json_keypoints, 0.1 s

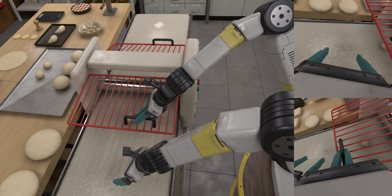R 694 -156 196, 63 5 -78, 0 -100 -7, 14. L 716 30 121, 60 -18 -78, -29 -96 0, 107. Camera 487 423 936, 19 -67 -72, -98 -18 -9
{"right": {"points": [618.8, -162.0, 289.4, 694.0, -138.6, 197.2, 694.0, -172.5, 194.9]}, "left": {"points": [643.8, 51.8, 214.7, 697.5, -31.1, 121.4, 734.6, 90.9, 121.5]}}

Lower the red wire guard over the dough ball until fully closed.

{"right": {"points": [620.9, -160.4, 255.1, 695.5, -146.5, 161.6, 695.5, -166.5, 160.8]}, "left": {"points": [644.1, 53.7, 213.6, 697.8, -28.9, 120.0, 734.7, 93.1, 120.3]}}
